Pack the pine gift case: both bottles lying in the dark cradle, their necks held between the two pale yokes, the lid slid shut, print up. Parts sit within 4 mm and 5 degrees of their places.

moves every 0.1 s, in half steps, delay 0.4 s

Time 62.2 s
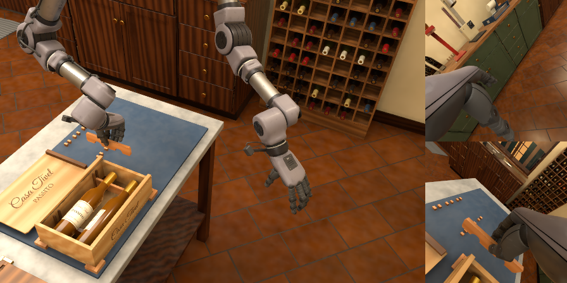C542 R427740507501600501525499597003t515534624i521553626m505552625r489549622l472548609e376671541 L560739458500600500435500576096t515512623i526395624m505394625r484394622l460398603e522668553

R515512455
R508506479
hold
hold
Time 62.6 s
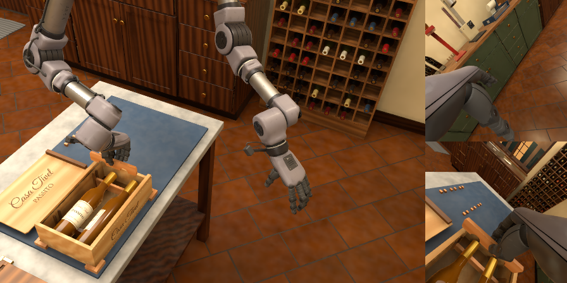C542 R434743488501600500524500597003t515534624i521553626m505552625r489549622l472548609e384676526 L560739458500600500435500576096t515512623i526395624m505394625r484394622l460398603e522668553

R498500500
hold
hold
hold
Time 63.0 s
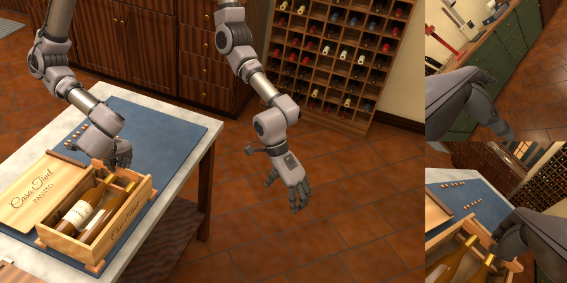C542 R434743486501600500524500597003t515534624i521553626m505552625r489549622l472548609e386677524 L560739458500600500436500576096t515512623i526395624m505394625r484394622l460398603e522668553

R500504500500500502500
R500510500502502502500
R500516502502502502500
R500520502502502502500
R502526502502500502500
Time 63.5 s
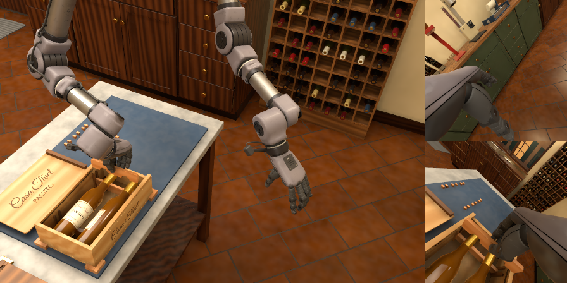C542 R434744486500600500524500597003t515534624i521553626m505552625r489549622l472548609e387677524 L560739458500600500436500576096t515512623i526395624m505394625r484394622l460398603e522668553

R502530500
R500530500
R498530500
R500528500
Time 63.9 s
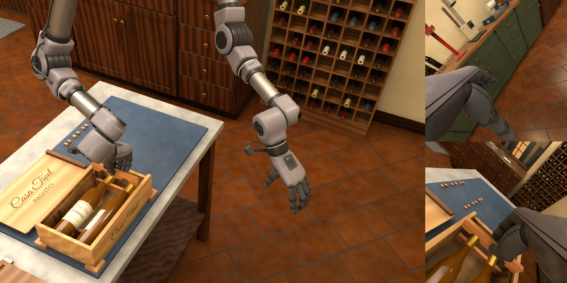C542 R434748486498600502525499597003t515534624i521553626m505552625r489549622l472548609e390679524 L560739458500600500435500576096t515512623i526395624m505394625r484394622l460398603e522668553

R500526500
R500522500
R500514500
R500506500
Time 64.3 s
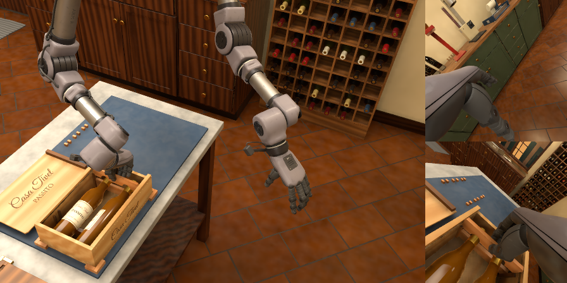C542 R434755486498600502525499597003t515534624i521553626m505552625r489549622l472548609e394680525 L560739458500600500435500576096t515512623i526395624m505394625r484394622l460398603e522668553

R500502500
hold
hold
R500500500t501508498i499493498m500498499r500499500
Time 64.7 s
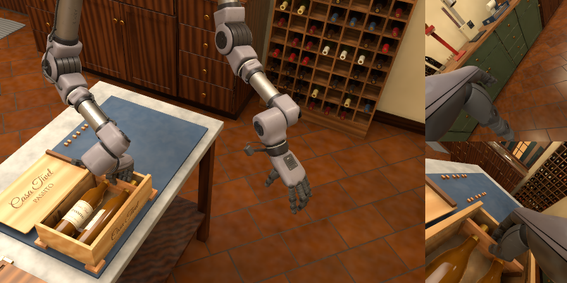C542 R434758486498600501525499597003t515534624i521553626m505552625r489549622l472548609e396680524 L560739458500600500436500576096t515512623i526395624m505394625r484394622l460398603e522668553

Rt499500500i500499500m500499500r500499500
R500498500t500499500i500501500m500501500r500501500l500501500
hold
R500498500t500500499i500501500m500502500r500502500l500502500
R500496500i500501500m500502500r500502500l500502500
R500488500t500496500i501505499m500505500r500505500l499504500
R500480500t500492500i501512499m500511500r499509500l497514501
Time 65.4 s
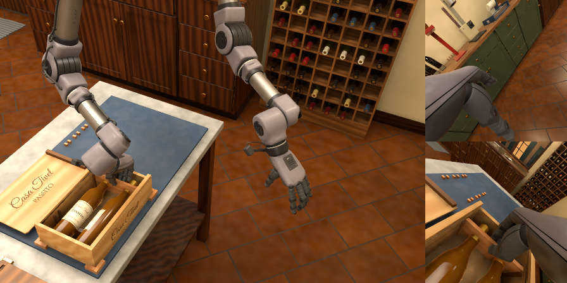C542 R434758486498600501525499597006t515532625i521554626m505552625r489549622l472549609e396680525 L560739458500600500436500576096t515512623i526395624m505394625r484394622l460398603e522668553

R500470500t500490500i501513500m500512500r499512500l497516501
R500464500t500490500i501513500m500512500r499515500l496517500
R498458500t500490500i501511500m500513501r499516500
R500456500t500491501i501509500m500511501r499511500l498511499
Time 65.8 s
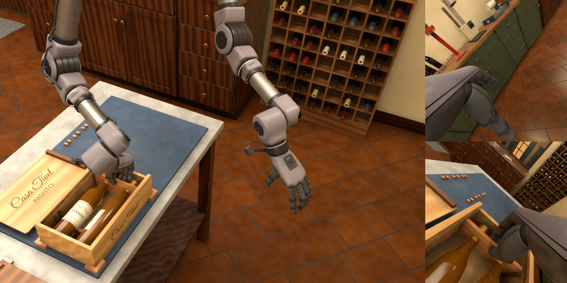C542 R434755486498600501525499597015t515529624i522559625m505558625r489555622l470554610e394680525 L560739458500600500436500576096t515512623i526395624m505394625r484394622l460398603e522668553

R500460500t500495501r499509500l498508500
R500472500t500499500i500502500l499506500
R500484500t500502500
hold
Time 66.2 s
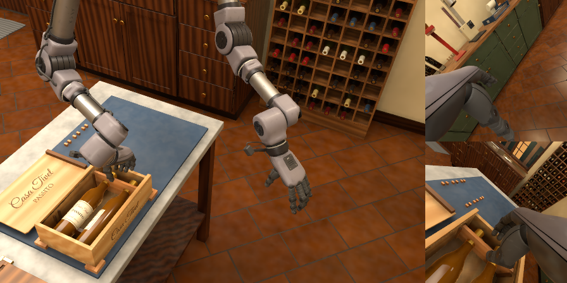C542 R434746486498600501525499597043t515516624i523575626m505574625r487573622l467572610e389678524 L560739458500600500436500576096t515512623i526395624m505394625r484394622l460398603e522668553

Rt500501500
hold
B500501500
B496505502
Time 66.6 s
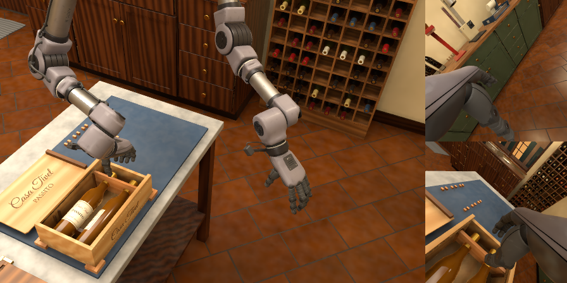C542 R434742486498600501525499597046t515516625i523577626m505577626r487577622l465578610e387677524 L560739458500600500436500576096t515512623i526395624m505394625r484394622l460398603e522668553

B490514507
B483524512
B477534516
B472541520
B468546523
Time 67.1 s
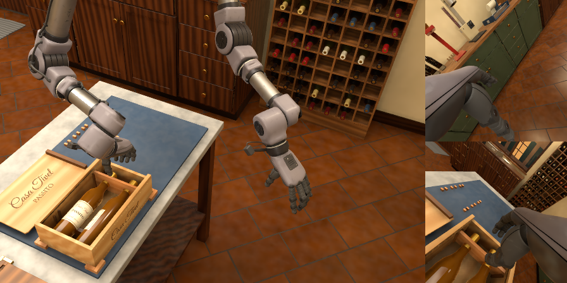C542 R435742487498600501525499597046t515516625i523577626m505577626r487577622l465578610e388677526 L561739460500600500435500576096t515512623i526395624m505394625r484394622l460398603e523667557

B464551525
B463553526
B463553526
B466549524
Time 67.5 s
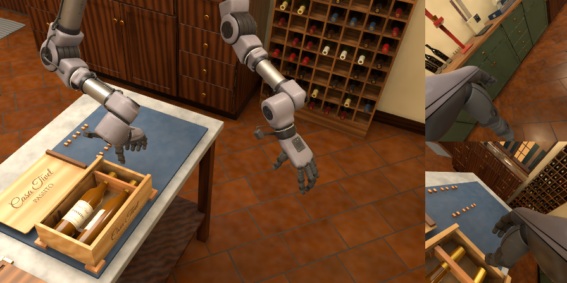C542 R446742508498600501519499598046t515516625i523577626m505577626r487577622l465578610e396677542 L573739488500600500431500572096t515512623i526395624m505394625r484394622l460398603e529668581

B468545522
B472540519
B478532515
B484523511
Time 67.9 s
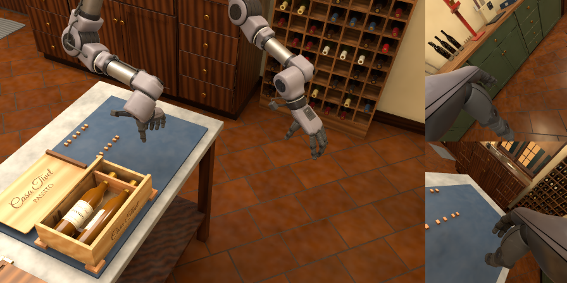C542 R457742532498600501512499599046t515516625i523577626m505577626r486578622l465578610e406677565 L585739521500600500426500567096t515512623i526395624m505394625r484394622l460398603e535668613

B491513507
hold
hold
hold
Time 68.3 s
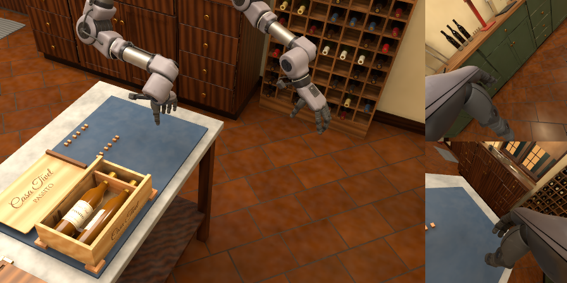C542 R464742551498600501506499600046t515516625i523577626m505577626r486578622l465578610e411677580 L592739547500600500422500563096t515512623i526395624m505394625r484394622l460398603e537668634

hold
hold
hold
R483502492498502500500
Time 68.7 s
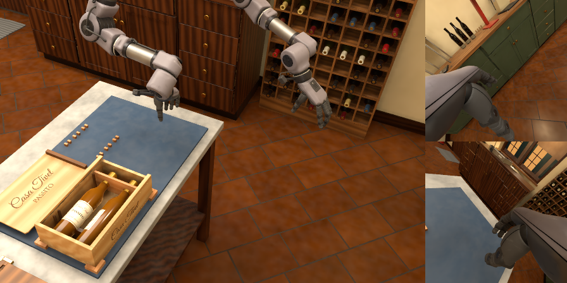C542 R464742552498600501506499600046t515516625i523577626m505577626r486578622l465578610e411677580 L593739550500600500422500562096t515512623i526395624m505394625r484394622l460398603e537668636

R463506484498504500500
R440510474496506500500
R425514466494508499500
R413516463494508499500
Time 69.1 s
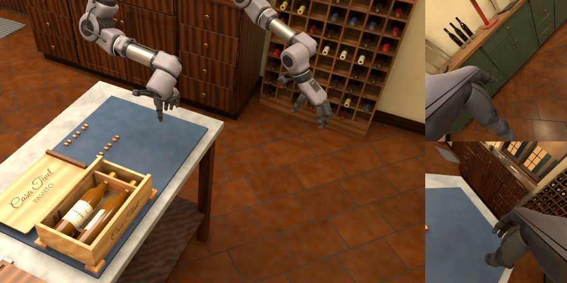C542 R464742553498600501506499600046t515516625i523577626m505577626r486578622l465578610e409676580 L593739550500600500422500562096t515512623i526395624m505394625r484394622l460398603e537668636

R406516458494510499500
R404516456494510499500
R404516456494508499500
R404516458492508499500
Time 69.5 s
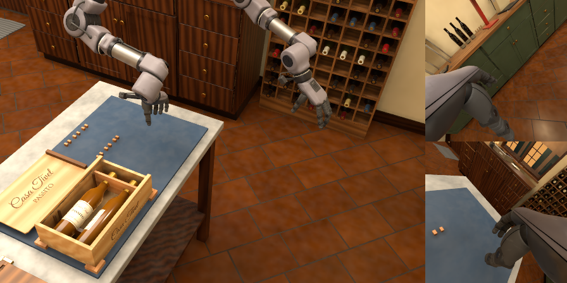C542 R450745547498600497511503599046t515516625i523577626m505577626r486578622l465578610e395666571 L593739550500600500422500562096t515512623i526395624m505394625r484394622l460398603e537668636

R406516458492508501500
R404516458492510501500
R406516458492510501500
R404516458492510503500
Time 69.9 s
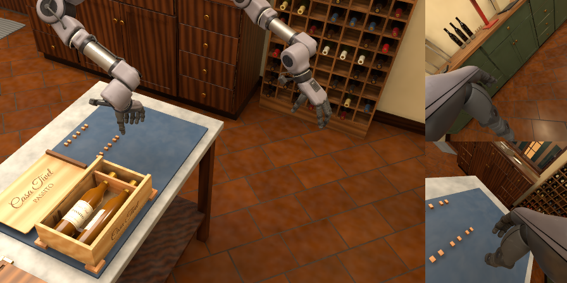C542 R429749537498600493518507598046t515516625i523577626m505577626r486578622l465578610e383650561 L593739550500600500422500562096t515512623i526395624m505394625r484394622l460398603e537668636

R406518458492508503500
R414518461492508501500
R421516466492508501500
R436514473494508501500
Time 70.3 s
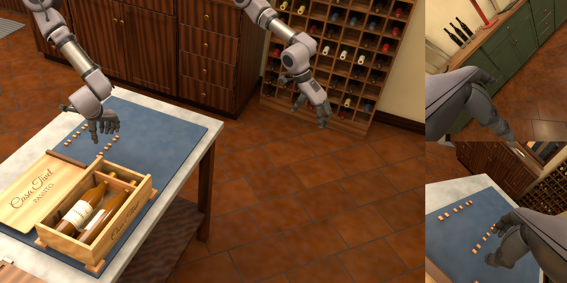C542 R408752527496599487525513596046t515516625i523577626m505577626r486578622l465578610e379641555 L593739550500600500422500562096t515512623i526395624m505394625r484394622l460398603e537668636

R456512481496506502500
R479506490
R494502497498500502500
hold
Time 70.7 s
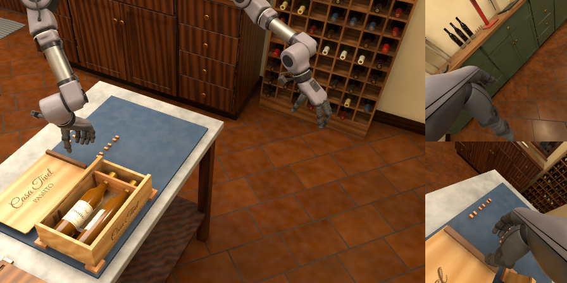C542 R388756519494598482532519593046t515516625i523577626m505577626r486578622l465578610e380642554 L593739550500600500422500562096t515512623i526395624m505394625r484394622l460398603e537668636

hold
R500500500
hold
hold
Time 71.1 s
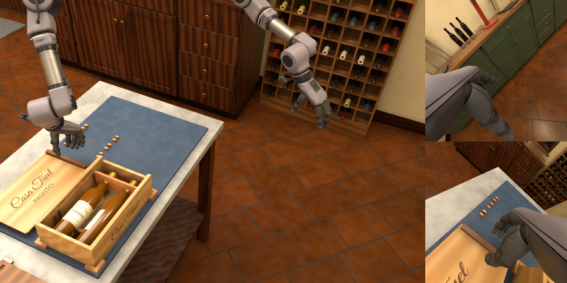C542 R385757517493598480533521592046t515516625i523577626m505577626r486578622l465578610e381643554 L593739550500600500422500562096t515512623i526395624m505394625r484394622l460398603e537668636

R500512500t500504500i500496500m500496500r500496500l500498500
R500526500t500505500i499494500m500495500r500495500l501496500
R502538500t500505500m500494500r500494500
R500540500t500505500i499494500m500494500r501494500l501496500
R500532500t500505500i499494500m500494500r501494500l501496500
